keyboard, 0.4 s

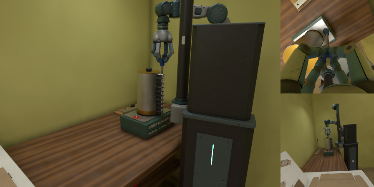R 121 105 1108, 0 100 -1, 86 -1 -51, 18, tips 0 -16 156, 18 0 157, 0 20 157, -18 0 157. Base. Camera 478, 0 26 97, 100 0 0

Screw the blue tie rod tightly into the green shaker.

> a7 f12 w1 x15
